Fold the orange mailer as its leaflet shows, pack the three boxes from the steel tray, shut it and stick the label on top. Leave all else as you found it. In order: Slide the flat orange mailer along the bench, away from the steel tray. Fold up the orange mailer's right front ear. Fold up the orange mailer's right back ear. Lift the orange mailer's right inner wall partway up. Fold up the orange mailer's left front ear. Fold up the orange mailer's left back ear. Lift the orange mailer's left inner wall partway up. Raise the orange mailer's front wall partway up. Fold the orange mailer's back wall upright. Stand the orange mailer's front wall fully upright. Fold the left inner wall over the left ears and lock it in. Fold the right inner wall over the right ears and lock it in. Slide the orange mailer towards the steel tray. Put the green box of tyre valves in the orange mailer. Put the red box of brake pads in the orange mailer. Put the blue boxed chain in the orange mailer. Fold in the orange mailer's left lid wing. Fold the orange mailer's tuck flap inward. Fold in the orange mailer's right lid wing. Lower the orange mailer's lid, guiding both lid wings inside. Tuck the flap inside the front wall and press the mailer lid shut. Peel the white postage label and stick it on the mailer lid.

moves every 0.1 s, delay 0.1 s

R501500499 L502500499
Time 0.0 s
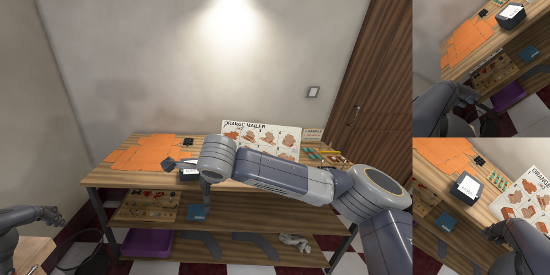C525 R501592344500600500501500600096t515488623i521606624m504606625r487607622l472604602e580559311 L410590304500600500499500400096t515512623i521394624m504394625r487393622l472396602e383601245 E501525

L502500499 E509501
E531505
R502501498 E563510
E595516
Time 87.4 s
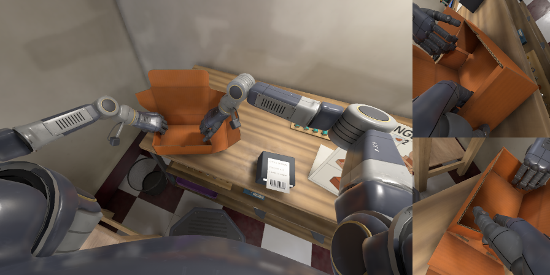C559 R512642341529596500404529503000t564596580i523581605m505584611r487578606l469568591e589579305 L445651347503597526400503501004t516457620i521439624m504439623r487437622l473436609e380574277 E506559

Li499520492m501513495r501507498l500503500
L500499500t504477489i499521492m501513495r501507497
hold
L499499500501499500500t503478490i500519493
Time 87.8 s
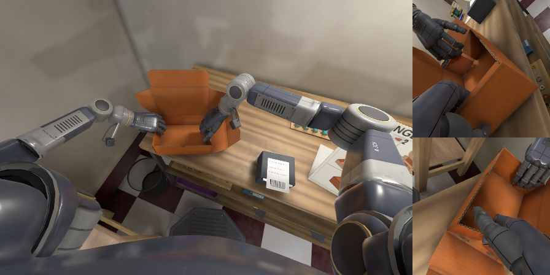C559 R512642341529596500404529503000t564596580i523581605m505584611r487578606l469568591e589579305 L445650347513596525401512504003t515457620i520439624m504439624r488439622l472438609e380580274 E506559

L498501500506500497500t503481491i501516493m500511495r500504498
Ri500501501 L496503500511502494500t502483493i501515494m500510495e501519479
L495504499514502493500t502485494i500514495m500509496e503523475
L495505500514502493500t501487495i500513495r500503499
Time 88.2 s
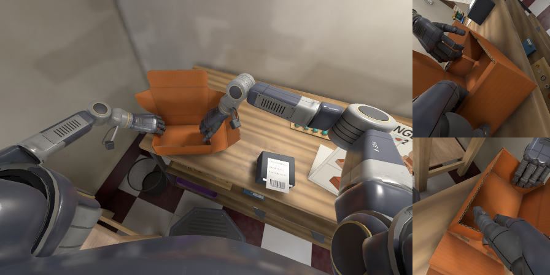C559 R512642341529596500404529503000t564596580i523581605m505584611r487578606l469568591e589579304 L445651347517593532402516507003t516458621i520440625m504440625r487440621l472438609e380584269 E506559

Rr500501500 L495505499513501495500t501488495
L496506499512500498500t500489496i499512495l501502499
L496508499512500500500i499509497m501508496
L496509499512500500500
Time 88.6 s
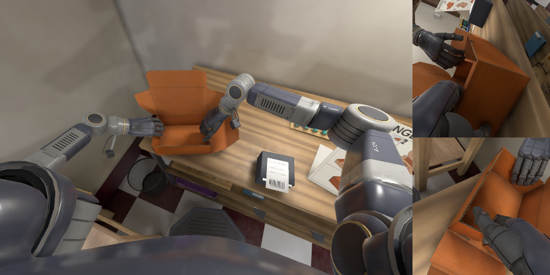C559 R512642342529596500404529503000t564596580i522581605m505584611r487578606l469568591e588579305 L444652348524584548403521512004t516459621i521440624m503441625r487440621l472437609e382592260 E506559

Ri501501501 L496510499510500499500m501507496l501501500
L495512499509501499500t502484493m501504498l500501500
L495513499509502499500
Ri502501500 L495515499508502499500e510515490
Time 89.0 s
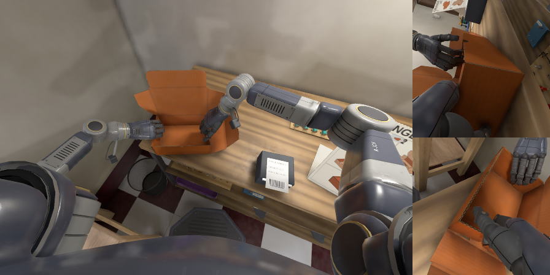C559 R512642342529596500404529504000t564596580i523580605m505584611r487578605l469568591e588579305 L444652348523578558403519512004t516460622i521441624m504441624r487440621l473437609e384597254 E506559

L495515499507503500500
hold
Rr499501501
Ri501501501
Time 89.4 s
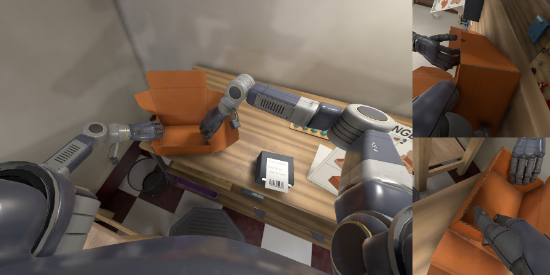C559 R512642342529596500404529504000t564596580i523581604m505584611r487578605l469568591e587580305 L444653348522576561402518512004t516460621i521441624m505441625r487440621l472437609e384597254 E506559

R500503498r499502502
R499495497i501500502 L495512499503501502500
R499485495500500498500 L496509500500499505500t502485494
R496480495502499504500r500499500 L497506500499498506500
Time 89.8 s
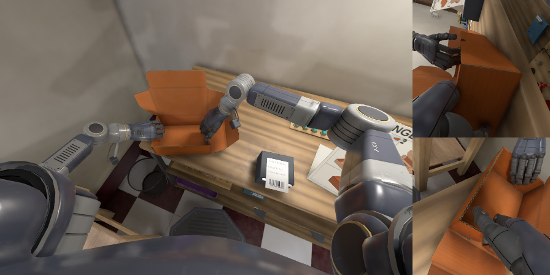C559 R512641342530596500405530504000t564596580i524581605m505584611r486579607l469568591e588579305 L444653348520578560402517511004t515459621i521440624m505440625r487439621l472437609e383596254 E506559

R495481497505497510500i499500499r500499499e516500490 L498504501498496506500
R495483498507497513500i499500499 L499504500498497504500
R495483498508497514500 L499504500
R495484498508497514500
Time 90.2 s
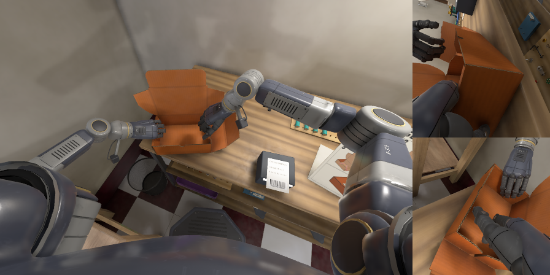C559 R511633340517598507402517502000t564596580i523581605m505584611r486579606l469568591e594579301 L444652348511582556401510506004t515458621i521439625m505439625r487439621l472438609e381590257 E506559

R494485498508496514500
R494485498507496514500
R494485498507497514500
R495485499508497514500e508516482
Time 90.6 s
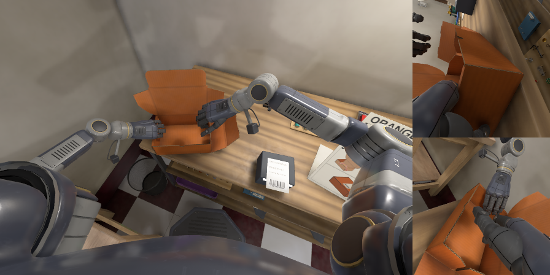C559 R507626340495598519400496497000t564596580i523581605m505584611r486579606l469568591e600586293 L444652348512581557401510506004t515458621i521439625m505439625r487439621l472438609e381590257 E506559

R495486499508497514500e506517482
R494486498507497514500e503520482
R494487498507497514500e500521483
R497491499505498509500
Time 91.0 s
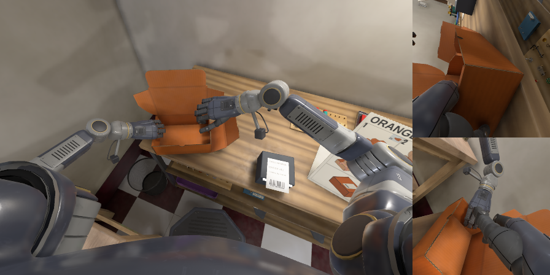C559 R504619340474592529404475491000t564596580i523581605m505584611r486579606l469568591e603593285 L444652348512581557401510506004t515458621i521439625m505439625r487439621l472438609e381590257 E506559

hold
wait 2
L499504500
hold
R501501499
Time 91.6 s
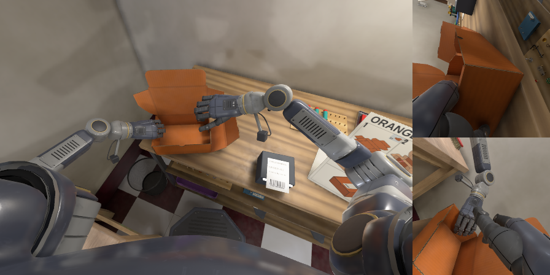C559 R503617340466588533406468488000t564596580i523581605m505584611r486579606l469568591e603597282 L444652348512581557401510506004t515458621i521439625m505439625r487439621l472438609e381590257 E506559

R501501498
hold
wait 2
Rt502498501i500500501
R500500500t511483511i499505510m500502503r500501501l500501500
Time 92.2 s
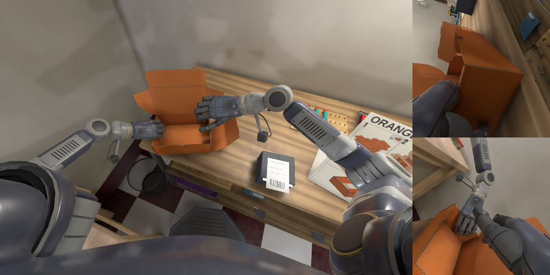C559 R503617339466588533406468488000t564596580i523581605m505584611r486579606l469568591e603597282 L444652348512581557401510506004t515458621i521439625m505439625r487439621l472438609e381590257 E506559

Rt509452530i499514518m500507507r501506507l501505506
Rt484423542i498525516m500513511r501517513l502516513
Rt446414534m500518511r501524513l502532510
Rt447438518i499509501r501521508l503528505
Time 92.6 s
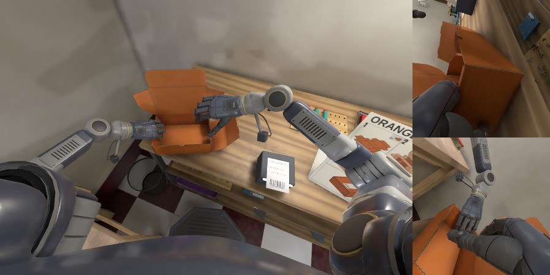C559 R503617340466588533406468488044t567540616i522602624m504595620r487591617l470579601e603597282 L444652348512581557401510506004t515458621i521439625m505439625r487439621l472438609e381590257 E506559

Rt460463501m500508503l502520498
Rt485483496l501506499
Rt493492497
Rt497497499 Lt501486494m500505498r501502500l499500500
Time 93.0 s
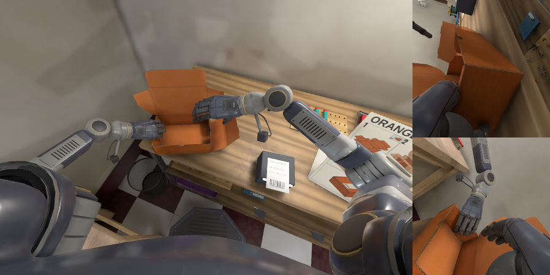C559 R503617340466588533406468488096t518489624i521606624m504606625r488607622l471604602e603597282 L444652348512581557401510506004t515458621i521439625m505439625r487439621l472438609e381590257 E506559

hold
hold
hold
R522501506500498501500t500505501i500490501m500495500r500495500l500497502
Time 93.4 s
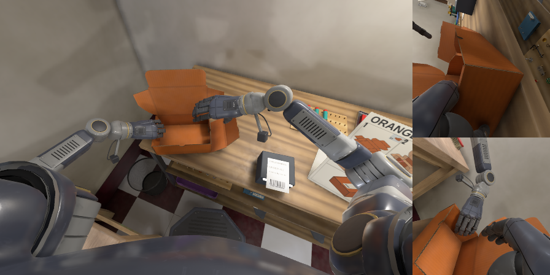C559 R503617340466588533406468488096t515488623i521606624m504606625r488607622l472604602e603597282 L444652348512581557401510506004t515458621i521439625m504439625r488439622l472438609e381590257 E506559

R544503513500497503500t500512501i500483501m500488500r500488500l501491505
R554503516500497503500m500488500r500488500l501492504e509505480
R553503515500497503500t500513500i500487500m500488500r500488500l501492504e508500486
R552503515500497503500t500512500i500494500m500488500r500488500l500491503e507498491
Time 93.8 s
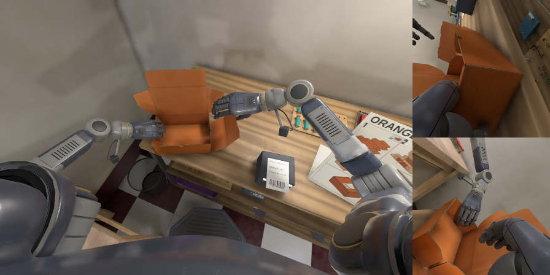C559 R521618345461587531408465485078t515499624i521590625m504595625r488595622l473596606e606599275 L444652348511581557401510506004t515458621i521439625m504439625r488439622l471438609e380590257 E506559

R550504515499497503500t500503500i500498500m500499500l500491503e504498496 Lt502486495r500503499l501502500
R543511513499498503500t500513500i500492500m500497500r500493500l500492502e501500499
R532521510500498503500t500504500i500498500m499497500r500498500e497504500
R517536506500498504500t500511500i500494500r499498500l500498500e490512501
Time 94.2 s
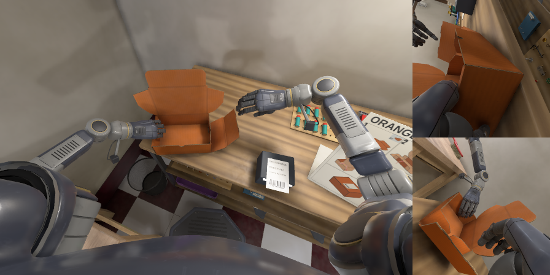C559 R541622351455585529411459481060t515510624i521582625m504589625r488584622l473586610e607599273 L444652348511581557401510506004t515458621i521439625m504439625r487439622l472438609e380590257 E506559

R503545503500497505500t501523496i500489499m500490499e485516502
R489536500500498504500t500498500i500502500m500498500e486514503
R479519499
R472504498500500500500
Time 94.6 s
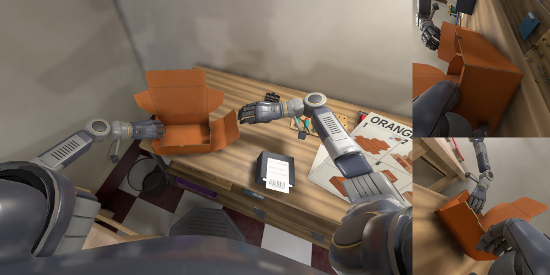C559 R540638352449581528414453478042t516522624i521577625m504581625r487583622l473585609e602605273 L444652348511581557401509506004t515458621i521439625m504439625r487439622l472438609e380590257 E506559

R468495498
R467490498500500498500e497499506
R468485498500501497500e500495507
R468486497500502496500e500495508
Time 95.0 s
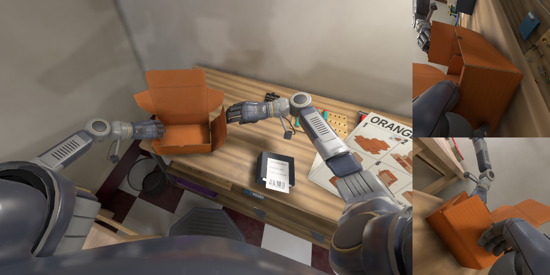C559 R527635352450582528414454479057t515511624i521583625m504583625r487583622l473585609e600607274 L444652348511581557401509506004t515458621i521439625m504439625r487439622l472438609e381590257 E506559

R468490497500502495500
R467493498501502495500
R466496498501502495500m501501500
R467502497e492496513
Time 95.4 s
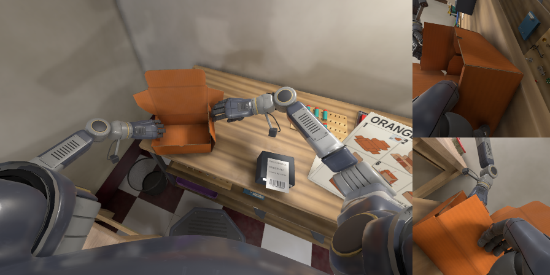C559 R513631351457585529410461481056t515511624i521582625m504583625r487583622l473585609e599605279 L444652348511581557401509506004t515458621i521439625m504439625r487439622l472439609e380590257 E506559

R469508498
R474517499500499504500m499500500
R480523499500498507500t500501500i500503501m499498500l500499500
R487520498500500500500
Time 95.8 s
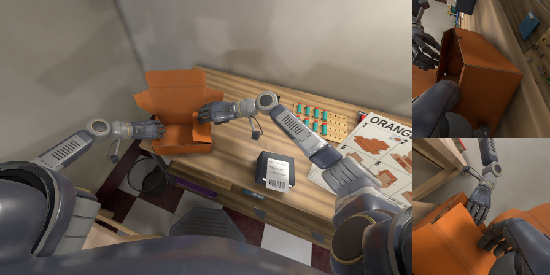C559 R501636350455585529411459481056t515511624i521581625m504584625r487583622l473585609e594606283 L444653348511581557401509506004t515458621i521439625m504439625r487439622l472439609e381590257 E506559

R492513496500503490500
R494509496501505486500 Lt502485494m500504499l499501500
R495508496501505486500t500504500i501502500m500496500r500496500l500497500e507482515
R497508498500505487500t500505500i500501500m500495500r500495500l500496500e504480517
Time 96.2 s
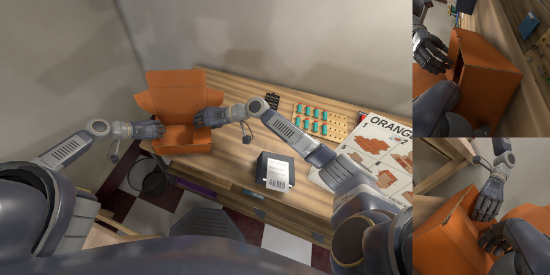C559 R497642349468589531405471485056t515512624i521584626m504582625r487583622l472584609e592605285 L444653348511581557401509506004t515458621i521439625m504439625r487439622l472439609e381590257 E506559

R500509500499505487500t499500500m500495500r500495500l500496500 Ll500502500
R500510501498504487500t500506500i500496500m500499500
R501510502498504487500t500506500
R501508502499504488500
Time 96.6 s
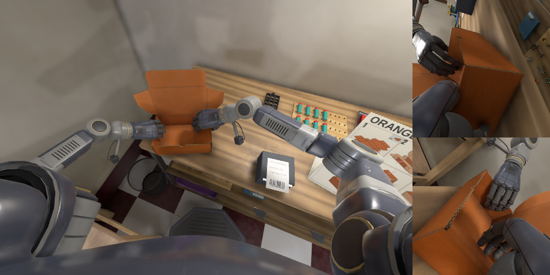C559 R498646349488594531401491492050t515515624i521583626m504578625r487578622l472580609e592597293 L444653348511581557401509506004t515458621i521439625m504439625r487439622l471439610e381590257 E506559

R501505501499503490500t500506499i500496499m500496499r500497500l500497500
R501505500498503491500i500496499m500495499r500496500l500496500
R500505501498503492500t501505499i500496499m500495499r500496500l500496500
R500505501498502491500t501505499i500496500m500496500r500497500l500497500
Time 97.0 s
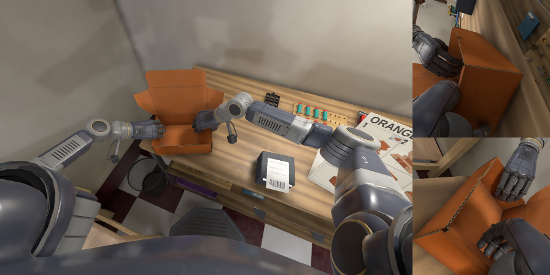C559 R499649349504596529400506497042t515520624i521579625m504575625r487575622l472577609e589592299 L444652348511581557401509506004t515458621i521439625m504439625r487439622l471439610e381590257 E506559

R501505501498502492500t501506499i500496500r500497500l500498500e491488512
R503503500499501497500t501508499i500496500m500497500l500498500e499494504
R504501499500500502500t500509499i500496500m500497500r500497500l500498500
Rt500509499i500495500m500495500l500497500
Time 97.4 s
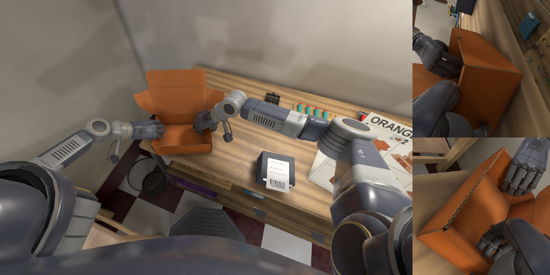C559 R500650350512596527401513498033t515525623i521575625m504573625r487572622l472574609e586588302 L444652348512581557401510506004t515458621i521439625m504439625r487439622l471439610e381590257 E506559

Rt501508499i500494500m501494499r500497500
R500500500t501509498i500493499m501493498r500497500l500497500
Rt501511498i500493499m500493499r500497500l500496500
Rt501512497i500494499m500494499r500497500
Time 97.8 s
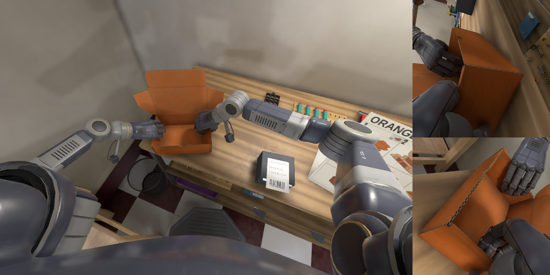C559 R500650350511596527401512498025t515529623i521570625m504568624r487568622l472571609e587589301 L444652348511581557401509506004t515458621i521439625m504439625r487439622l471439610e381590257 E506559

R501500499499499504500t501514496i500494499l500497500
R503500499499497510500t501516496i500494499m500494499r500497500l500497500
R505500499499496514500t502517495i500493498m500493498
R506500499499496515500t502517495i500492498
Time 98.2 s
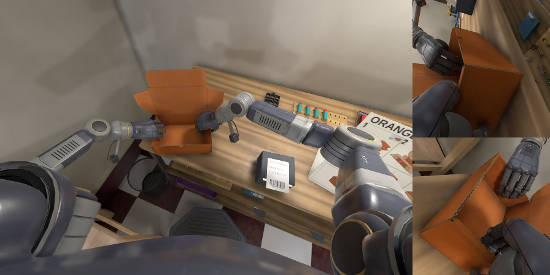C559 R501650350501597526400502495020t515532623i521568625m504566625r487565622l472567609e589592299 L444652348511581557401509506004t515458621i521439625m504439625r487439622l471439610e381590257 E506559

R505500499500497512500t503517495i499491498m500491497r500497500l500498500 Lt503485493l501502499
Rt503516495i499490498m500490497r501495499
Rt503516494i499489497m501489496r501494498
R500500500500500500500t503518494i500488497m501488496r501494498l501498500
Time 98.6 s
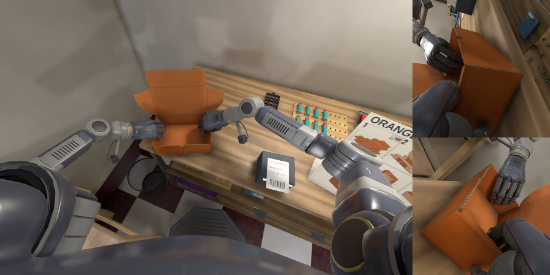C559 R502650349487596526401489492015t515535623i521566625m503565625r487564622l472564609e592599291 L444652348511581557401509506004t515458621i521439625m504439625r487439622l472439609e381590257 E506559

Rt503519493i500488497
R500500499t503521492i500488496
Rt503519493i500490497m500490496r500496499
R498501499500502495500t501508498i500496499m500496499r500499500
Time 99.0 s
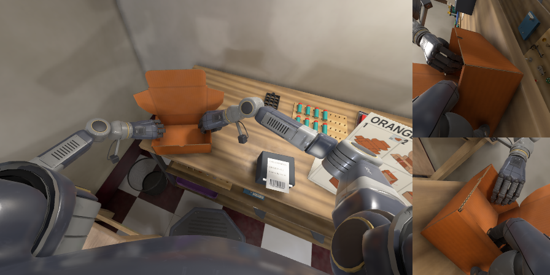C559 R502650349487596526401489492014t515535623i521565625m504564626r488563622l473563609e592598291 L444652348511581557401509506004t515458621i521439625m504439625r487439622l472439609e381590257 E506559

R495501499500503489500t500499500i500501500m500501500r500501500l500501500e494481519
R492501500500504486500t500498500i500503500m500502500r500502500l500503500
R492502500501504485500t500498500i500504500m500504500r500504500l500504500
R494501500501503490500t500499499i500504500m500504500r500505500l500505500
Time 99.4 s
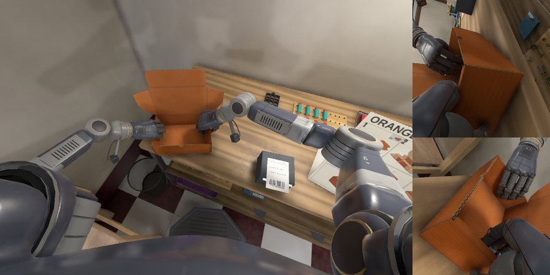C559 R500650350504596526400505496021t515530624i521567625m504566626r487564622l473564609e590592298 L444652348511581557401509506004t515458621i521439625m504439625r487439622l472439609e380590257 E506559

hold
Rt500503499i500502500m500502500r500502500
Rt501502500m500499499r500497500l500499500
Rt502513497i500494499m500495498
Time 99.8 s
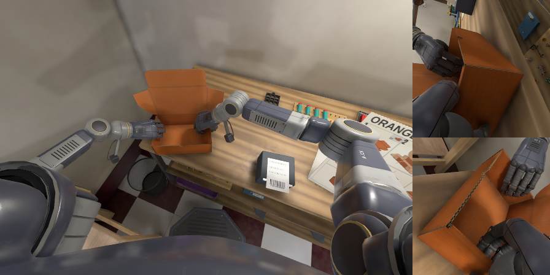C559 R500650350510596527401511498028t515527623i521571625m504569626r487568622l473568609e587589302 L444652348511581557401509506004t515458621i521439625m504439625r487439622l472439609e381590257 E506559

R500500500500500499500t503523493i499488497m500492497
Rt503528491i499486497m500492498
R499500499500500501500t503529489i499488497m501493498
R500499498500498506500t503530487i500488496m501494498 Li500509497
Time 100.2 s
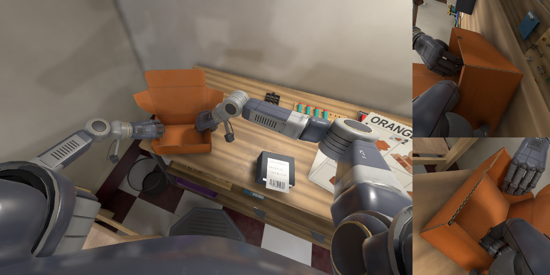C559 R500651350511596526401512498018t515532623i521565624m504564624r488565622l473567610e587588302 L443652348511581557401509506004t515458621i521439625m504439625r487439622l472439609e380590257 E506559

R502499498499497512500t504532485i500486495m501492497
R504499498499496515500m500492497 Lr500502499
R505499498500496516500t504531486i499482494m500489497r500497500l500496500
R503498499500497511500t503528487m500488496e506513486
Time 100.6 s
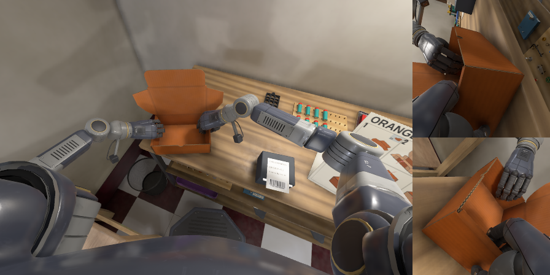C559 R502650349494596526400495494012t515538621i521565624m504565625r487565622l473567610e591594295 L443652348511581557401509506004t515459621i521440625m504439625r487440622l472439609e380590256 E506559

Ri499480493m500486495r501493498
Rt504525488r501492497
hold
Rt504524488i500482493r500494498
R501501499505499504500t503520491i500484494m501489495r500495498
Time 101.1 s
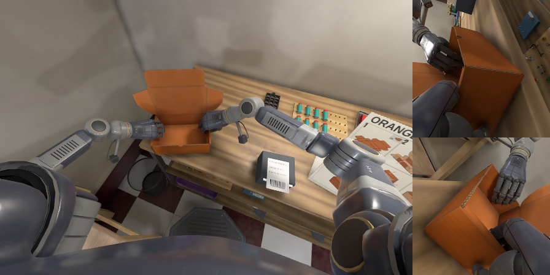C559 R502650349487596525401489492010t515539621i520564624m504564625r488563622l473563610e593597292 L443652348511581557401509506004t515459621i521440625m504439625r487439622l472439609e381590257 E506559

R503503499510498507500t502518493i500486495m501490496
R504505499513498509500t502516494i500487496m501491496
R504505500514497508500t501514495r500496499
R504506500513498505500t501513496i500487496
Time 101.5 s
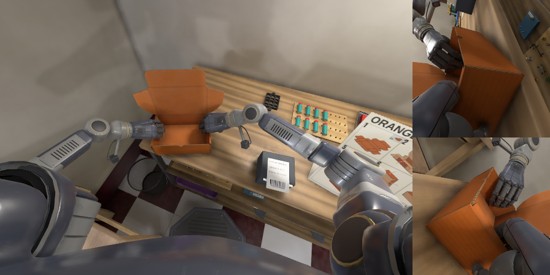C559 R503651349478591536402482487010t515539621i520564625m504564626r487563622l473563610e595603285 L443652348511581557401509506004t515459621i521440625m504439625r487439622l472439609e381590257 E506559

R503507500511500503500t501512496i500488496l500499499
R502507500510500501500t501511496r501495498
R502508500510500500500t501510496m500492496l501498499e500508487
R502509500509500500500
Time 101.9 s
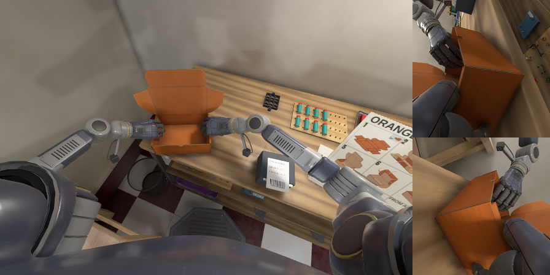C559 R503652350473582551404479482009t515540621i521564624m504563625r487563622l472564609e595610277 L443652348511581557401509506004t515459621i521440625m504439625r487439622l472439609e381590257 E506559

R502511500508500500500i500490497m500493497l501499500
R503513499507500499500t502514495i499493498m500496498r500498499
R503515499508499499500
Ri499496499
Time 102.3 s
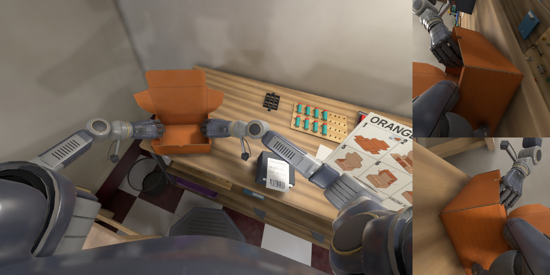C559 R503652350473577558404480482005t516539621i521560623m504560624r488561621l473563609e595612274 L444653349511581557401509506004t515458621i521440625m504439625r487439622l472439609e381590258 E506559

R502515498
R502515498506497500500
hold
hold
